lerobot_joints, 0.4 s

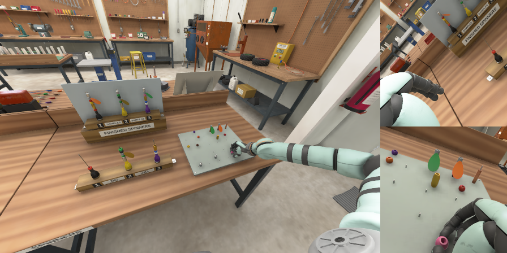R joints 27 88 -50 100 60 -20 78, 487 -426 0, 14 40 -91, 94 -34 0, 4, tips 15 26 90, 16 49 92, 5 36 57. L joints -35 84 80 132 130 -105 64, 308 400 318, 0 0 -100, -100 0 0, 81, tips 13 10 103, 18 -89 104, 3 -90 105. Torso joints 227. Base. Head -20 32. Camera 152 -31 550, 72 -29 -63, -34 -94 5
{"right_j1.pos": 26.9, "right_j2.pos": 88.3, "right_j3.pos": -49.7, "right_j4.pos": 100.4, "right_j5.pos": 59.6, "right_j6.pos": -20.1, "right_j7.pos": 78.3, "right_grip.pos": 5, "right_thumb_x.pos": 14.8, "right_thumb_y.pos": 25.8, "right_thumb_z.pos": 90.3, "right_index_x.pos": 15.6, "right_index_y.pos": 49.1, "right_index_z.pos": 91.7, "right_middle_x.pos": 5.1, "right_middle_y.pos": 36.2, "right_middle_z.pos": 56.9, "left_j1.pos": -35.3, "left_j2.pos": 83.9, "left_j3.pos": 80.3, "left_j4.pos": 132.3, "left_j5.pos": 130.4, "left_j6.pos": -104.6, "left_j7.pos": 64.3, "left_grip.pos": 100, "left_thumb_x.pos": 12.7, "left_thumb_y.pos": 10.3, "left_thumb_z.pos": 103.3, "left_index_x.pos": 17.8, "left_index_y.pos": -89.0, "left_index_z.pos": 104.3, "left_middle_x.pos": 3.5, "left_middle_y.pos": -89.5, "left_middle_z.pos": 105.3, "t1.pos": 227.1, "forward.pos": 0.0, "left.pos": 0.0, "turn_left.pos": 0.0, "pan.pos": -20.2, "tilt.pos": 31.6}

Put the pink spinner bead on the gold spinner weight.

{"right_j1.pos": 30.3, "right_j2.pos": 94.4, "right_j3.pos": -49.4, "right_j4.pos": 106.1, "right_j5.pos": 66.4, "right_j6.pos": -23.4, "right_j7.pos": 78.3, "right_grip.pos": 0, "right_thumb_x.pos": 15.4, "right_thumb_y.pos": 28.9, "right_thumb_z.pos": 89.8, "right_index_x.pos": 16.1, "right_index_y.pos": 45.7, "right_index_z.pos": 90.8, "right_middle_x.pos": 5.2, "right_middle_y.pos": 37.2, "right_middle_z.pos": 55.3, "left_j1.pos": -35.3, "left_j2.pos": 83.9, "left_j3.pos": 80.2, "left_j4.pos": 132.3, "left_j5.pos": 130.4, "left_j6.pos": -104.6, "left_j7.pos": 64.2, "left_grip.pos": 100, "left_thumb_x.pos": 12.7, "left_thumb_y.pos": 10.3, "left_thumb_z.pos": 103.3, "left_index_x.pos": 17.8, "left_index_y.pos": -89.0, "left_index_z.pos": 104.3, "left_middle_x.pos": 3.5, "left_middle_y.pos": -89.5, "left_middle_z.pos": 105.3, "t1.pos": 227.1, "forward.pos": -0.1, "left.pos": 0.0, "turn_left.pos": 0.0, "pan.pos": -20.2, "tilt.pos": 31.6}
